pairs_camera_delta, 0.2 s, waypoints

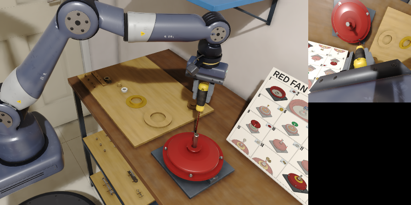R 148 -19 842, -3 78 62, -92 -27 28, 31. Base. Camera 715, 3 -78 -62

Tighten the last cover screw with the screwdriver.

position x=+0 y=-3 z=-2 rotation rx=+0.0 ry=-1.1 rz=-0.8 grip=-10 | base forward=+0 left=+0 turn_left=+0.0
